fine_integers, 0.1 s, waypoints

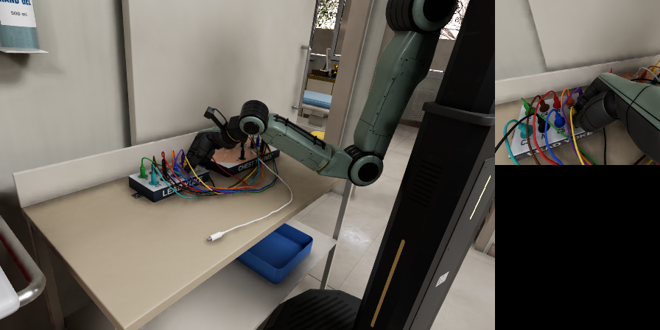R 383 446 59, 14 56 -82, 97 -25 -1, 0, tips 17 44 149, 22 67 151, 8 54 75, -14 52 67. Base. Camera -378 748 424, 76 -51 -40, -52 -85 9
38258,44594,5857,-21258,-16317,-6605,0,1721,4389,14903,2213,6749,15098,845,5421,7541,-1419,5236,6689,0,0,0

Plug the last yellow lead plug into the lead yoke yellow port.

38262,44491,5016,-21339,-16370,-6486,0,2406,8458,12926,2988,2759,12997,842,5427,7624,-1417,5239,6681,78,1,-3
